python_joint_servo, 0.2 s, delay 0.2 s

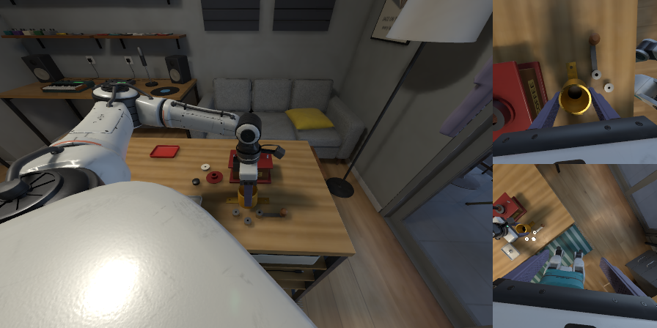R joints 153 10 -116 76 -28 99 -124, 370 -40 435, 0 0 -100, 0 -100 0, 128. L joints 89 72 -100 119 84 -81 5, 377 321 43, 0 0 -100, -69 -72 0, 69. Torso joints 392. Base. Head 47 42. Camera 127 61 508, 51 54 -67, 73 -68 0
right.servo_j([2.677, 0.171, -2.029, 1.319, -0.494, 1.731, -2.173])
right.gripper.move(0.128)
left.servo_j([1.553, 1.249, -1.742, 2.086, 1.473, -1.413, 0.079])
left.gripper.move(0.069)
torso.move(0.392)
base.move(0.000, 0.000, 0.000)
head.move(0.821, 0.732)

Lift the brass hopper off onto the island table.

left.servo_j([1.551, 1.248, -1.742, 2.086, 1.471, -1.411, 0.083])
left.gripper.move(0.084)
